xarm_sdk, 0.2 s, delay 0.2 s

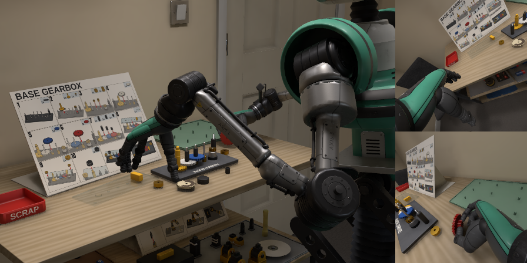R 575 -227 30, -15 75 -65, 98 19 0, 6, tips 18 31 106, 19 60 107, 6 44 68, -10 41 60, -21 41 54. L 315 456 175, 0 0 -100, -100 0 0, 96, tips 15 12 123, 21 -106 124, 4 -106 125, -13 -107 122, -28 -104 102. Base. Camera -413 1284 580, 57 -77 -28, -80 -59 0
right.set_servo_cartesian([575.4, -226.7, 29.6, 179.7, -49.8, 101.4])
right.set_gripper_position(53)
right.move_thumb(17.8, 31.3, 105.9)
right.move_index(18.5, 60.4, 107.4)
right.move_middle(6.0, 44.1, 67.6)
right.move_ring(-9.9, 41.2, 59.6)
right.move_little(-21.1, 40.8, 54.1)
left.set_servo_cartesian([315.3, 455.8, 174.6, -180.0, 0.0, -90.0])
left.set_gripper_position(850)
left.move_thumb(15.0, 12.0, 123.1)
left.move_index(21.1, -105.7, 124.2)
left.move_middle(4.0, -106.2, 125.3)
left.move_ring(-12.6, -106.9, 121.5)
left.move_little(-28.2, -104.4, 102.2)
base.move(0.0, 0.0, 0.0)

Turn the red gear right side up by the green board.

right.set_servo_cartesian([575.2, -226.6, 28.2, 180.1, -51.3, 101.2])
right.set_gripper_position(35)
right.move_thumb(17.8, 32.0, 105.3)
right.move_index(19.0, 57.8, 106.0)
right.move_middle(6.0, 44.2, 66.8)
right.move_ring(-10.2, 41.9, 58.8)
right.move_little(-20.7, 40.8, 54.2)
left.set_servo_cartesian([315.0, 456.1, 173.8, -180.0, 0.0, -90.0])
base.move(-0.2, -0.1, 0.0)
